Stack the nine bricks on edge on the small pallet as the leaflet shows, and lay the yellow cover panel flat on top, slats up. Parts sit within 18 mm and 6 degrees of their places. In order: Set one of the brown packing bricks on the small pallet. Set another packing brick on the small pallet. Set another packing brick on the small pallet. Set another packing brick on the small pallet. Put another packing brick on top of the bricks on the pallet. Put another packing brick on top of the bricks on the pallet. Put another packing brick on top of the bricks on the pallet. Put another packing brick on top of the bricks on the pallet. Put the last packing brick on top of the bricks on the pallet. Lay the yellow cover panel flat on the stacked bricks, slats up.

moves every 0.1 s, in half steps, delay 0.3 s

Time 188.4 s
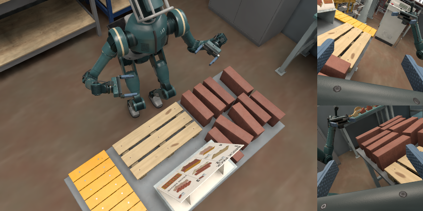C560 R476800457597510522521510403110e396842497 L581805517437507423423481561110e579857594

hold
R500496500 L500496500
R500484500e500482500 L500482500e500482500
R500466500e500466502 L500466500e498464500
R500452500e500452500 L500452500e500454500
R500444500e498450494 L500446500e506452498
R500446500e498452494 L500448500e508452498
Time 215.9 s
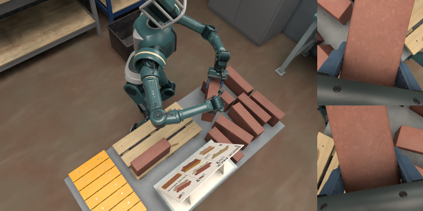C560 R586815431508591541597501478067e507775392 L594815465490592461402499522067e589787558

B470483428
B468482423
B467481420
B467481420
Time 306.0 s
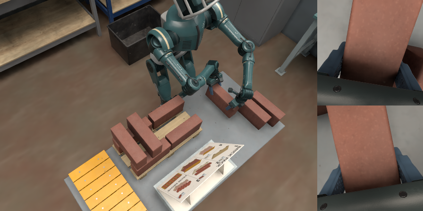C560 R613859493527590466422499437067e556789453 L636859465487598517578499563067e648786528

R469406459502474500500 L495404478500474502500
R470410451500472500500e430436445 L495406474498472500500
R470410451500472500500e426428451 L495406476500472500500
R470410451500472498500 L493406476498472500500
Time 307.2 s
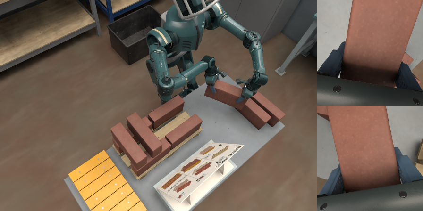C560 R599811466541590484462500407067e516759432 L633812452481598509537499593067e646764523

L500484502
hold
hold
B500497496
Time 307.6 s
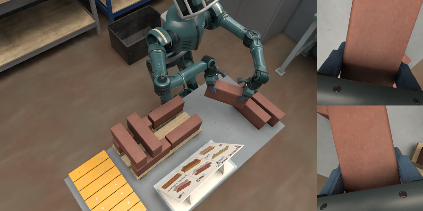C560 R599809464541590485465500406067e513758431 L633810452481598508535499594067e645762523

B501492489
R494488502 L498484502500500500500 B502486480
B502481472
B502476465
B502472458
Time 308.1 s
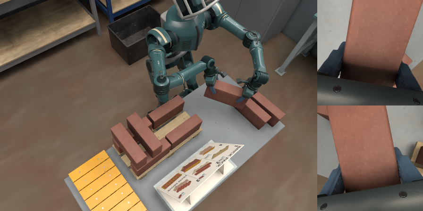C560 R597809463541590484464500407067e511758431 L631810450481598508536500593067e644762521

B502469453
B502466449
B503463446
B503462444
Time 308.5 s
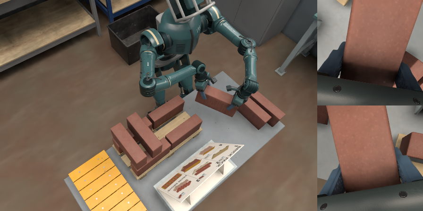C560 R581809451539590480455500411067e492758428 L614810435482598510545499589067e633762504

B503462444
B502463445
B502464447
B502466450
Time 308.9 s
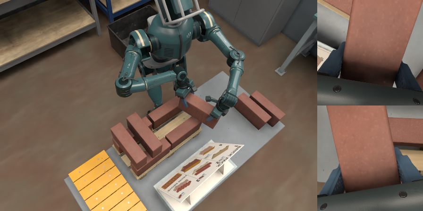C560 R549809434535590474440500420067e454758428 L578810413484598513560499580067e607762475

B502469454
B502473459
B502478466
B502483474
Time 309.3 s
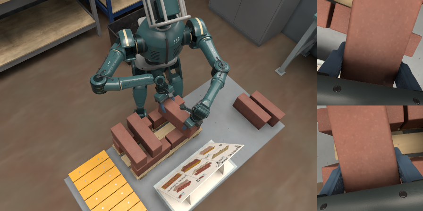C560 R520809425531590469428500430067e425758433 L545810399486598516571499570067e584762457

B502488482
B501493490
hold
hold
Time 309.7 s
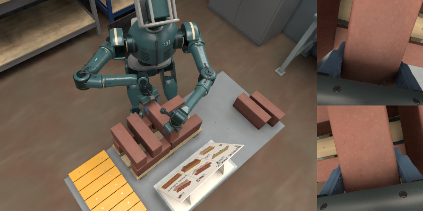C560 R502809421528590466423500437067e412758436 L526810394487598517577499564067e572762449

hold
hold
hold
hold
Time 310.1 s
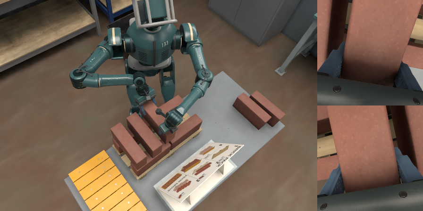C560 R499809421527590466422500438067e409758437 L522810393487598517578499563067e569762447

hold
R512506504500498500500 L514504505500498500500
R522526505 L526522505
R520534505 L524532505500498500500
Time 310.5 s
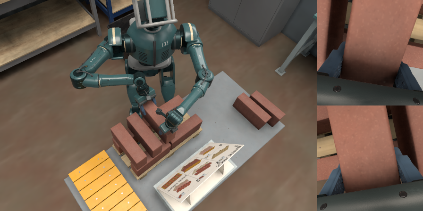C560 R499809421527590466422500438067e409758437 L522810393488598517578499563067e569762447

R506528504 L510526502
R496520506500500500500 L498516504
R496512506 L498510504
R498500506 L500498504
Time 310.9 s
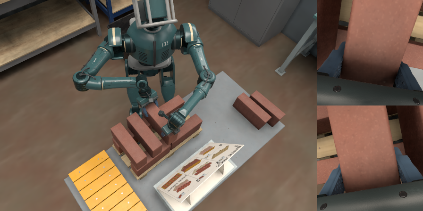C560 R503816421528590466422500437067e412761436 L526816393487598517577499563067e573766448

hold
R498494506
hold
R500504504500500500511 L500504504500500500511
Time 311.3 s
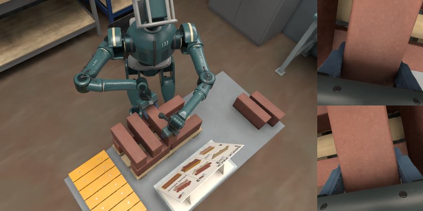C560 R503820421528590466422500437067e412764435 L526821393487598517577499563067e573768448

hold
hold
L502504500
R498500500 L502500500
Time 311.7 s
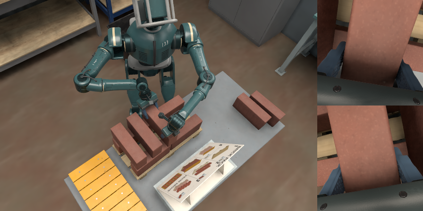C560 R503820421528590466423500437071e412764435 L526821393487598516577500563076e573768448

R498480502 L500478502
R500456500 L500456500
R500438500 L500438500
R500432500e502460504 L500432500
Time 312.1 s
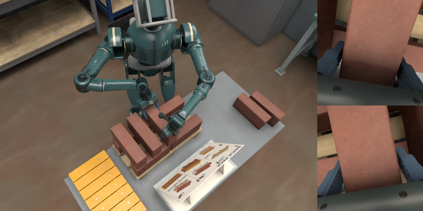C560 R503819421528590466422500437078e412764435 L526820393487598517577499563078e573768448

R500440500e502462504 L500440500
R500454500e500472504 L500454500
R500476500 L500476500
R500492500
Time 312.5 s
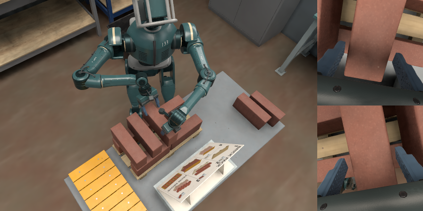C560 R503807421528590466422500437078e412757436 L526807393487598516577499564078e572761448

L500498500
hold
hold
hold
hold
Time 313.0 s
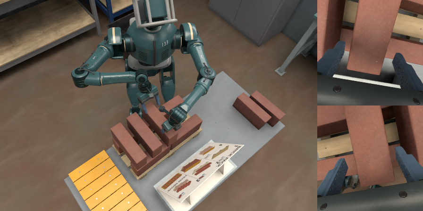C560 R503803421528590466422500437078e412755436 L526804393487598517577499564078e572760448

L502500500
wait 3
B500501503
B500505510
L500500500 B500511520
B500516532
B500521542
L502500500 B500526552
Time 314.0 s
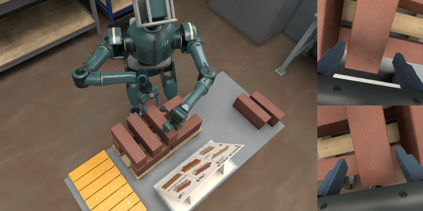C560 R505803422529590467424501435078e417755434 L529804394487598516576499565078e576760450

B500530559
B499533566
B499535571
B498537574
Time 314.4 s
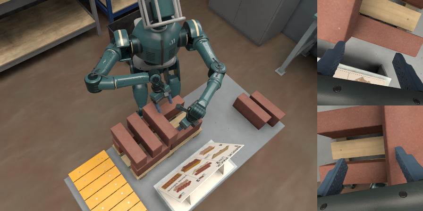C560 R525804424532590470431501428078e433755428 L551804399486598515569499573078e590760460

B498538576
B498538576
B499536574
B499534570
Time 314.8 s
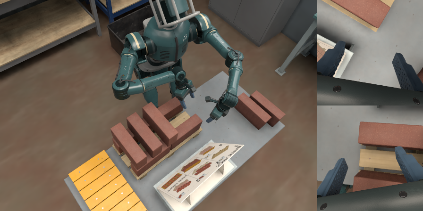C560 R564804437538590478449500414078e479755419 L596804419482598511550499587078e622760490

B499532565
B499529559
B500525551
B500520541
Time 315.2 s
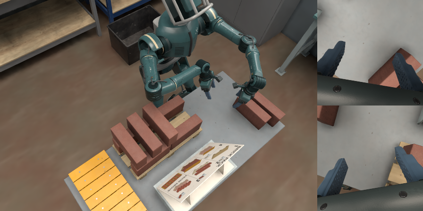C560 R593804454541590486467500406078e508755420 L627804442480598508533499594078e638760513

B500515530
B500510520
hold
hold
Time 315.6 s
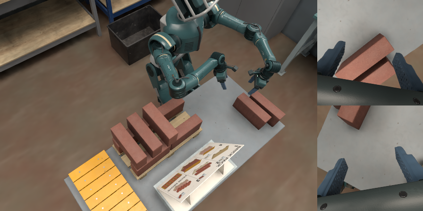C560 R614803472543590492481500402078e534755425 L650804465479598504518499598078e649760536

hold
hold
hold
R518500501500510500500 L505500524500510500500
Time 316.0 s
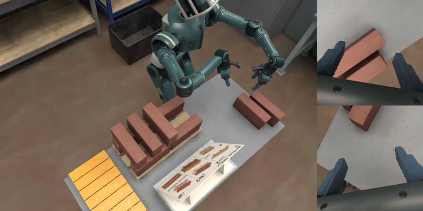C560 R618803476543590494485500401078e540755426 L654804471479598504515499599078e651760542

R536500499500520500500 L510500544500520500500
R552500502500528500500 L524500551500528500500
R560498500500532500500 L538500545500532500500
R564498498500534500500 L549500540500534500500
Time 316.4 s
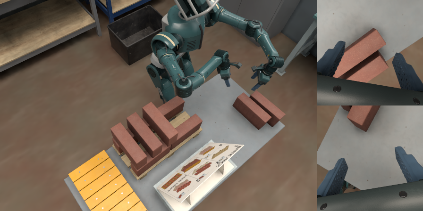C560 R619803476543590493482501402078e542755427 L654804472480598505517499598078e652760543

R568500501500534500500 L557502538500534500500
R568502501500534500500 L563504536500534500500
R566504500500534500500 L567504534500534500500
R564506500500534500500 L569508531500534500500
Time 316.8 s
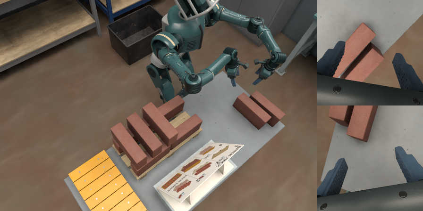C560 R631803476540590484461501408078e554754433 L661804482481598509539499592078e657760550

R562512502498534500500 L569512531500534500500
R560520502498532498500 L567522528500532498500
R556530502500528498500 L563532528500530498500
R548546500500522500500 L553548530500524498500
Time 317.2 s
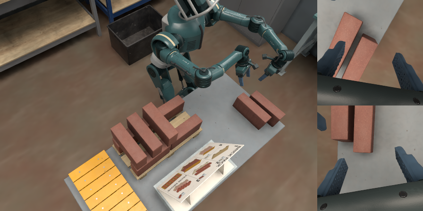C560 R645804476534590474439500420078e567754443 L675805489483598513560500580078e657760552

R540562499500514500500 L541564536500516500500
R528578499 L523580541500508500500
R516588499500502498500 L504588542
R506592500 L490590544
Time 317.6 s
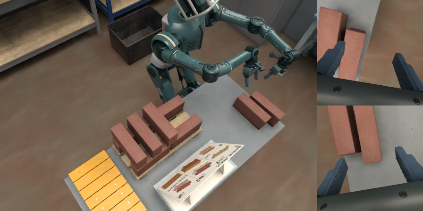C560 R656811476528590467424500435078e578757453 L688811495487598516575499566078e657762552

R500588502 L482588545
R498574502 L474574545
R498558504502500500500 L473556539
R498532502 L483530523
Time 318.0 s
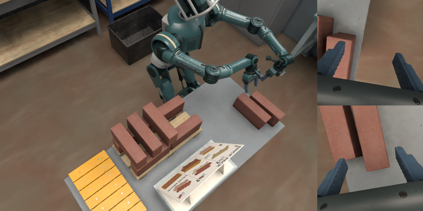C560 R660828476527590467422500437078e581767457 L690829504487598517578499563078e662771561

L494512510
R500500500
hold
hold
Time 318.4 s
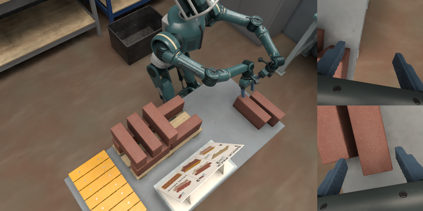C560 R660841476527591467422500437078e581774458 L685842512488598517578499563078e664777572

hold
L500500498
hold
L500500498
hold
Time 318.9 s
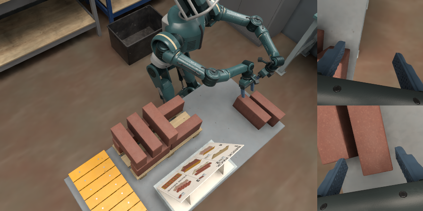C560 R660841476527591467422500437078e581774458 L685842512487598517578499563078e664777572

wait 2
R504524492500498500496
R509548484
R507558482500498502500
R505552486
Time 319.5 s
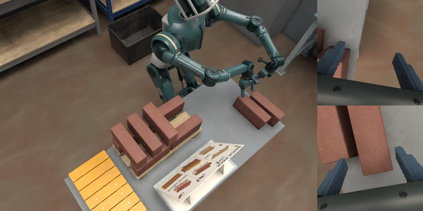C560 R660841476527591467422501437077e581774458 L685842512487598517578499563078e664777572

R502548492
R500544496
R500542498
R500542500
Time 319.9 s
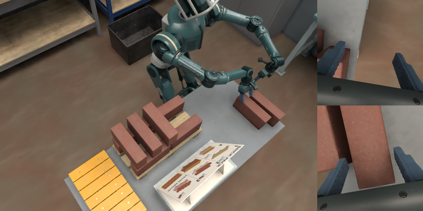C560 R661854473526591467423500436074e582781460 L685842512487598517578499563078e664777572

R500540500
R498536500
R500522500
hold
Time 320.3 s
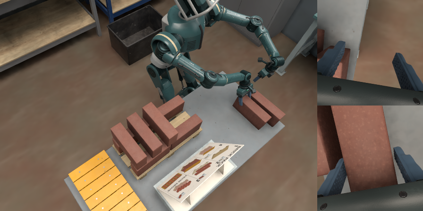C560 R661862473527591467423500436074e582785462 L685842512487598517578499563078e664777572

hold
hold
R502500500500500500460
R502500502500500500460
R498496508500500500460
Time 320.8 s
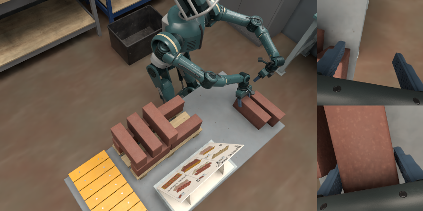C560 R661865473527591467423500436074e582788464 L685842512487598517578499563078e664777572

R489492514500500500490
R479492523500500500490
R471492537500500500490e498486490
R464492547
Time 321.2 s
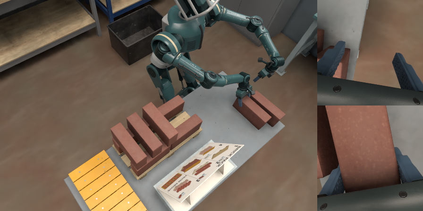C560 R661865473527591467423500436067e582788464 L685842512487598517578499563078e664777572

R462492553 L496498498
R458492556 L481498481
R456492558 L461498461
R456492558 L444498442498500500500
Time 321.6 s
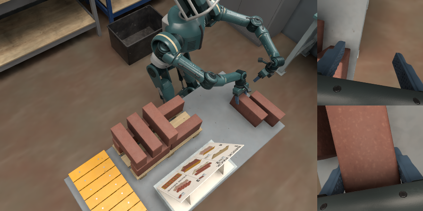C560 R656865479527591467423500437067e581786462 L685842512487598517578499563078e664777572

R456492558 L436498434
R456492558 L431498429
R454492560 L431500429500498500500
R454492560 L433500429
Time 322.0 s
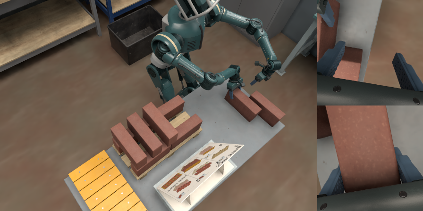C560 R648865489527590467423500437067e581786461 L677842503487598516578500563078e663777566

R456492560 L436500434
R458492556 L448498444
R462492551 L461498461
R468492543 L479498479498500500500
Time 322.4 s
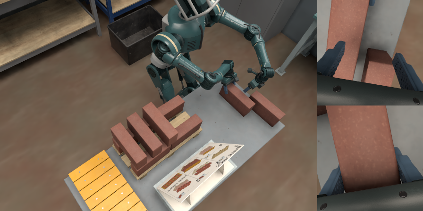C560 R639865499527590467423500437067e581787462 L663842487487598517577500563078e658778554

R477492533
R485492523
hold
hold
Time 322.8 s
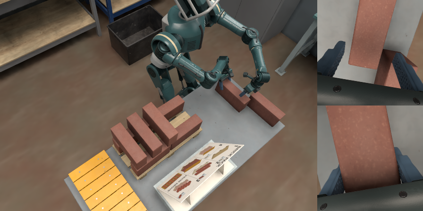C560 R633865507527590467423500437067e582789465 L656842480487598516577500564078e653779546

hold
hold
hold
L498498502
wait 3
L496530502500498500496
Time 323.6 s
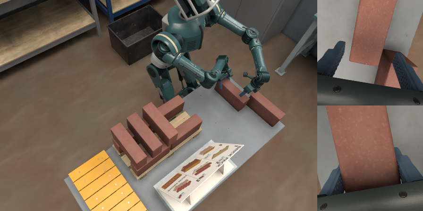C560 R632865508527590467423500437067e582789465 L656842480487598516577500563078e653779546

L494558502
L492568502
L494556500
L496552500500500500500
L500550500
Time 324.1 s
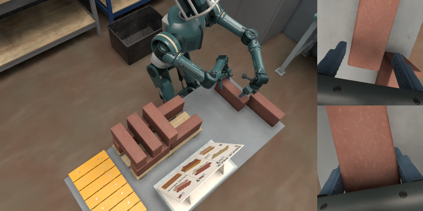C560 R632865508527590467423500437067e582789465 L655849481487598516577500564074e652783545

L500548502
L498542500
L498526500
hold
